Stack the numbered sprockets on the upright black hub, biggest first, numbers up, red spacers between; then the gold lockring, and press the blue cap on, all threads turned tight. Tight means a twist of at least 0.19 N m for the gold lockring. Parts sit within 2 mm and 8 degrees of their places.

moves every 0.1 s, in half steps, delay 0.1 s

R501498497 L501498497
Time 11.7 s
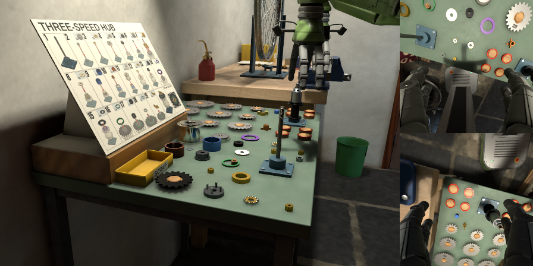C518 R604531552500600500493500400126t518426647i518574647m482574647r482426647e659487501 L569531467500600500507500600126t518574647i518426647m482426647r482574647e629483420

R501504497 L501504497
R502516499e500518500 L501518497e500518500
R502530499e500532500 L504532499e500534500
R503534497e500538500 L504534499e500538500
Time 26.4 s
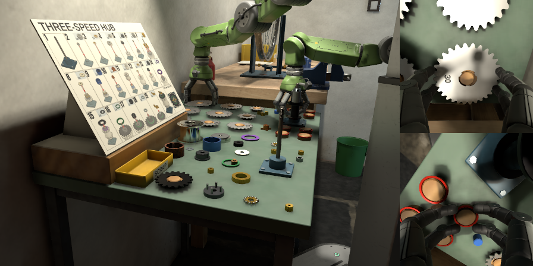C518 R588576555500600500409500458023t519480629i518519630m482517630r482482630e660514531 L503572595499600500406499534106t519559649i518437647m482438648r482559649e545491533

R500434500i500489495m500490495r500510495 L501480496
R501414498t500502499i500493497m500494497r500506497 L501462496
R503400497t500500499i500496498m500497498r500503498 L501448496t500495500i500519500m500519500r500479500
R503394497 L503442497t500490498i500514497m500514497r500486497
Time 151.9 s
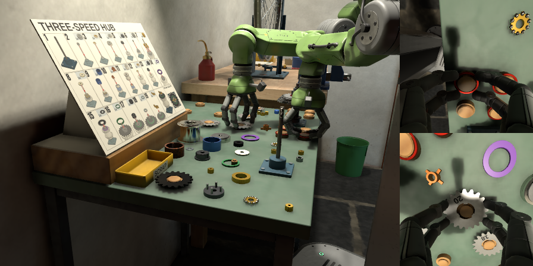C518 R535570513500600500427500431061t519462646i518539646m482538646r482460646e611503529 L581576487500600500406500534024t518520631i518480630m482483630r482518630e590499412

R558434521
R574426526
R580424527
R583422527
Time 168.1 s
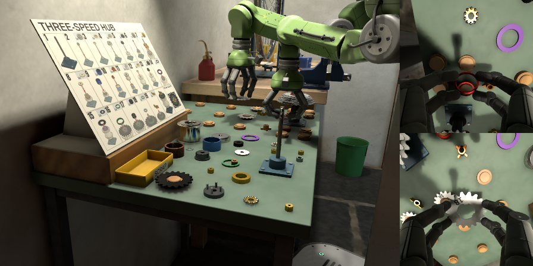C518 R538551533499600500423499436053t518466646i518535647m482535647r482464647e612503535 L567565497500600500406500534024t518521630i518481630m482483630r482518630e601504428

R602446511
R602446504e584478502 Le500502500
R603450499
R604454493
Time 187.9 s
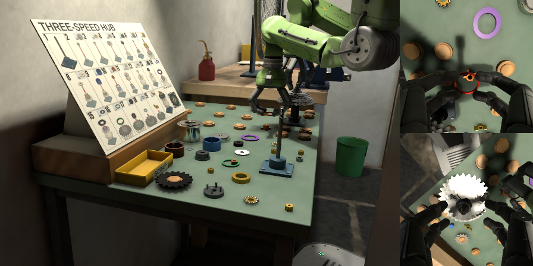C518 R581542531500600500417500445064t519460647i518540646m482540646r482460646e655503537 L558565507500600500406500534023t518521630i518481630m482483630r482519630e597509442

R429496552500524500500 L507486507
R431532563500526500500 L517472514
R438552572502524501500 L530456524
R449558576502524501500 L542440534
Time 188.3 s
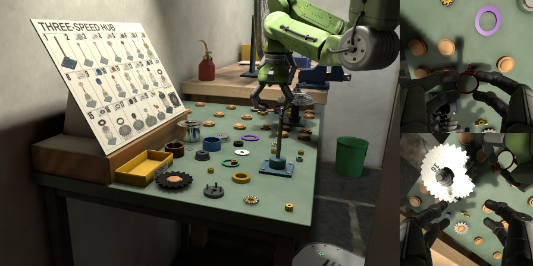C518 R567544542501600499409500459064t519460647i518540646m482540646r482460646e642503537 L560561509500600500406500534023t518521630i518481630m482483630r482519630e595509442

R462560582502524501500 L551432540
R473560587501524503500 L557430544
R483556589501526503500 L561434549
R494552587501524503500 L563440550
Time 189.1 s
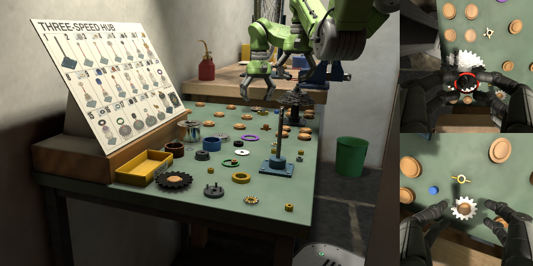C518 R558565573500600500401500489064t519460647i518540646m482540646r482460646e630509545 L582540528500600500406500534023t518521630i518481630m482483630r482519630e584505455

R502516508 L513528509
L508526503
L503516499i500505499
hold
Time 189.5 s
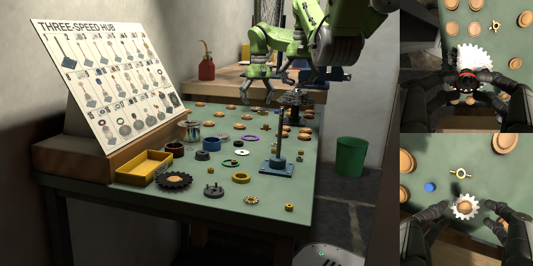C518 R558568575500600500401500490064t519460647i518540646m482540646r482460646e629509545 L584545530500600500406500534023t518521630i518481630m482483630r482519630e584509458

hold
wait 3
L499500497
hold
hold
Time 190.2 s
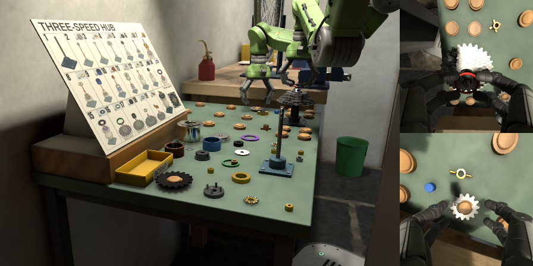C518 R558568575500600500401500490064t519460647i518540646m482540646r482460646e629509545 L584546530500600500406500534023t518521630i518482631m482483630r482519630e584509457

hold
L503502499
L503506499
L501510498
L501510498
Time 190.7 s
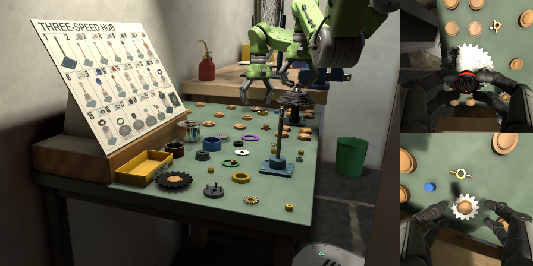C518 R558568575500600500401500490064t519460647i518540646m482540646r482460646e629509545 L584547530500600500406500534023t518521630i518482631m482483630r482519630e584510457

L503510499
L503510499
L501512498
L501512498
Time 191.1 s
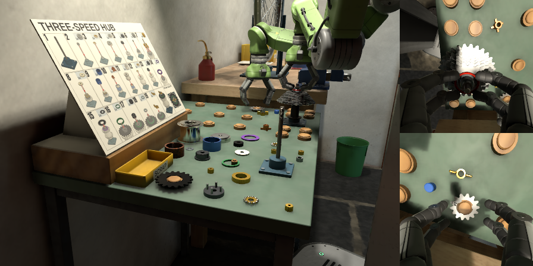C518 R558568575500600500401500490064t519460647i518540646m482540646r482460646e629509545 L584549529500600500406500534023t518521630i518482631m482483630r482519630e584511457

L501508498
hold
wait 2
L501500498t500499499i500503499m500502499r500498500
L501502498t500499500i500501500m500501500r500499500
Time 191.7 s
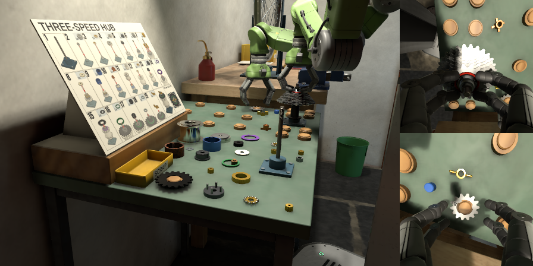C518 R558568575500600500401500490064t519460647i518540646m482540646r482460646e629509545 L584551529500600500406500534023t518521630i518482631m482483630r482519630e584511456

Lt500501500i500499500m500499500r500501500
Lt500502500i500498500m500498500r500502500
L501498498t500503500i500497500m500497500r500503500
Lt500504500i500496500m500496500r500504500
Lt500508501i500490500m500489500r500508500
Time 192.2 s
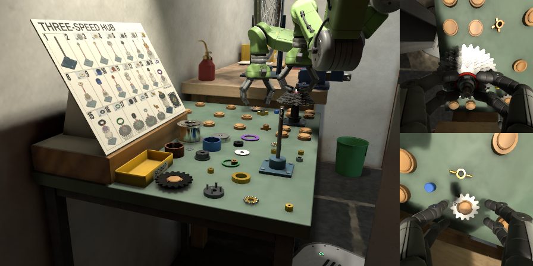C518 R558568575500600500401500490064t519460647i518540646m482540646r482460646e629509545 L584551529500600500406500534026t518523630i518480630m482481630r482520630e584511456

L503494499t500506500m500491500
L500480500t500503500i500494500
L497464498r500503500
L485452498
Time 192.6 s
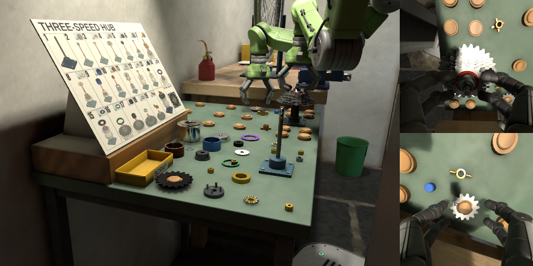C518 R558568575500600500401500490064t519460647i518540646m482540646r482460646e629509545 L584549529500600500406500534042t518529631i518471631m482472631r482528630e584511457

L468452494
L438468489500498500500
L413486484
L397498479499498502500
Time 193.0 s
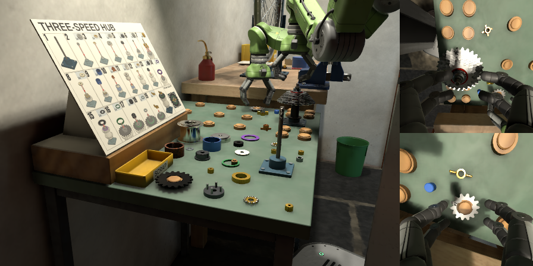C518 R559568575500600500401500490064t519460647i518540646m482540646r482460646e629509545 L577540528501600500406501534042t518529631i518471631m482471631r482529630e584506457

L394504473499498502500
L392506469501496503500
L394506465
L395506464
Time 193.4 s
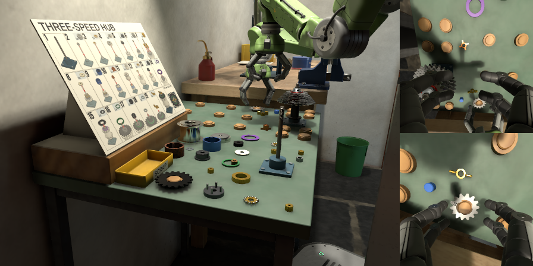C518 R558568575500600500401500490064t519460647i518540646m482540646r482460646e629509545 L555541523501600500405501532042t518529631i518471631m482471631r482529630e586504458

L398506459499498502500
L401506451499496502500
L406506440
L411508431500498504500
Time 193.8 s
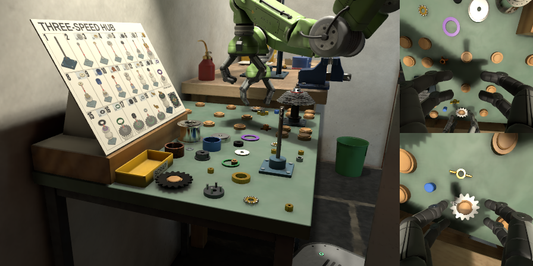C518 R558568575500600500401500490064t519460647i518540646m482540646r482460646e629509545 L534542515502600500405501530042t518529631i518471631m482471631r482529630e584504463

L418508424500498504500
L428508416499496502500
L437508410
L452508401
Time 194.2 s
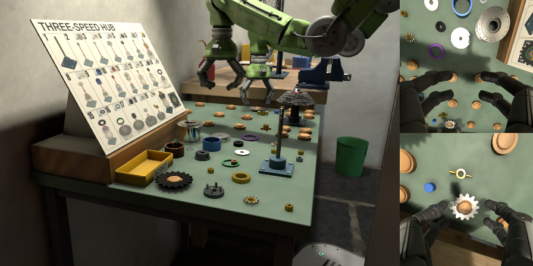C518 R558568575500600500401500490064t519460647i518540646m482540646r482460646e629509545 L516544500501600501404501528042t518529631i518471631m482471631r482529630e581503465

L469508392498498503500
L483508389
L491508388499496502500
L502508390
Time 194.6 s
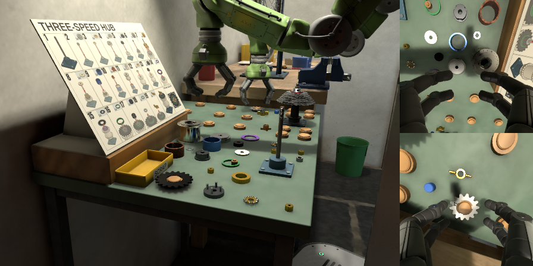C518 R558568575500600500401500490064t519460647i518540646m482540646r482460646e629509545 L509545478500600501404500527042t518529631i518471631m482471631r482529630e582503464

L512508389497498501500
L525506390497498501500
L536506392497496501500
L542506394
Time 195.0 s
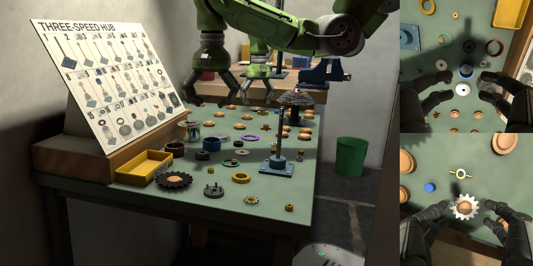C518 R558568575500600500401500490064t519460647i518540646m482540646r482460646e629509545 L510547455500600501403500525042t518529631i518471631m482471631r482529630e585502463

L543506395497498501500
L543506395497498501500
L542510397
L539522409498498499500
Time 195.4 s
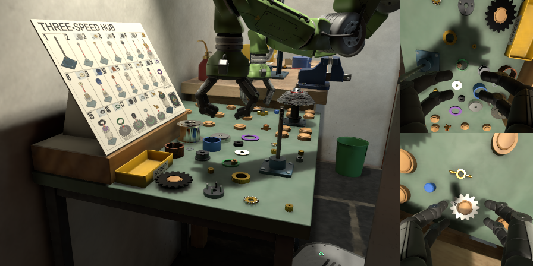C518 R558568575500600500401500490064t519460647i518540646m482540646r482460646e629509545 L519548433500600501403500523042t518529631i518471631m482471631r482529630e587502465

L531534425
L521550449498498499500
L513560468
L508570484
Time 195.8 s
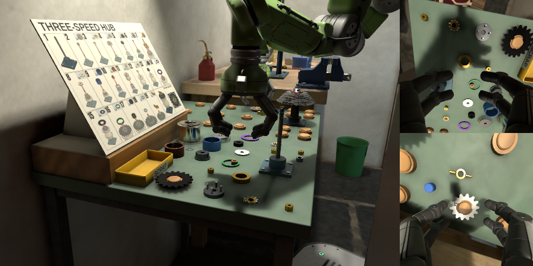C518 R558568575500600500401500490064t519460647i518540646m482540646r482460646e629509545 L525555418500600501402500522042t518529631i518471631m482471631r482529630e585503464

L505570496
L502558501
L502542501
L503522499
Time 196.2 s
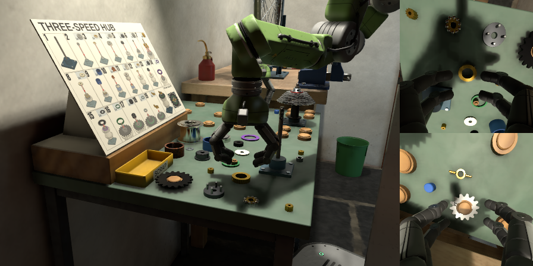C518 R558568575500600500401500490064t519460647i518540646m482540646r482460646e629509545 L526569416501600501402501521042t518529631i518471631m482471631r482529630e585507464

L503508499499500502500
hold
hold
hold
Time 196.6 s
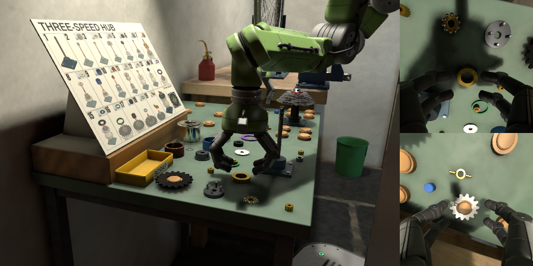C518 R558568575500600500401500490064t519460647i518540646m482540646r482460646e629509545 L526572416500600500402500521042t518529631i518471631m482471631r482529630e585508465

hold
L502498501
L503496502
hold
L503498499
hold
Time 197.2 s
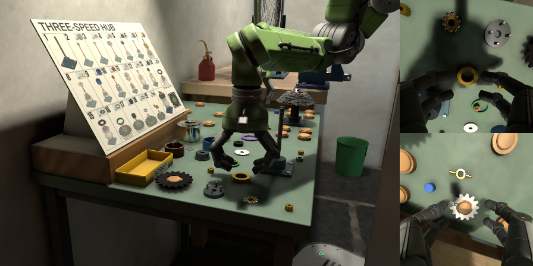C518 R558568575500600500401500490064t519460647i518540646m482540646r482460646e629509545 L526572416500600500402500521042t518529631i518471631m482471631r482529630e585508465

hold
R506508499 L499508497
R509516496 L497516493
R509520496 L499520494
R504518498 L499518497
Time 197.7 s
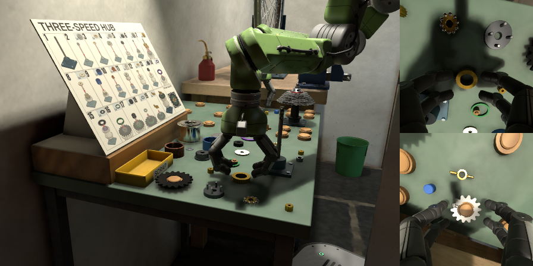C518 R559570574500600500401500490064t519460647i518540646m482540646r482460646e630510545 L525574415500600500402500522042t518529631i518471631m482471631r482529630e585508464

R502512501 L501518498
L502516501
hold
hold
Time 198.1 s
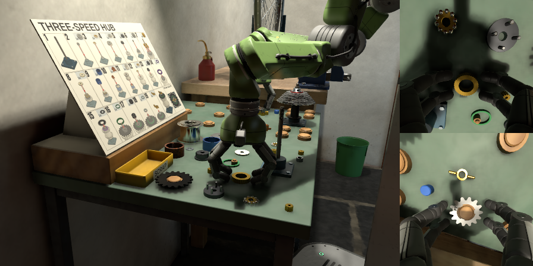C518 R559572575500600500401500490064t519460647i518540646m482540646r482460646e630510545 L525578415500600500402500521042t518529631i518471631m482471631r482529630e584509464

L503498499
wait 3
Rt500505500i500495500m500495500r500505500 Lt500494500i500505500m500505500r500495500
hold
Rt500505500i500495500m500495500r500505500 Li500505500m500505500
